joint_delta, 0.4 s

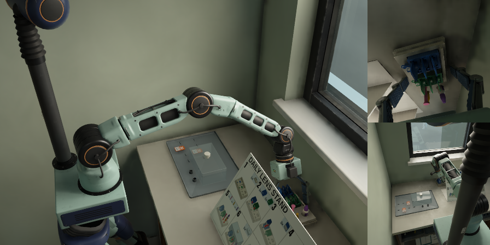R joints -6 74 -19 53 -8 53 93, 691 -146 20, 1 -42 -91, 100 4 0, 122. Torso joints 384. Base. Camera 63 -978 1110, 22 79 -58, 96 -29 -4

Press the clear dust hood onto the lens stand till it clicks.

R498491499507500503498500 B500500500
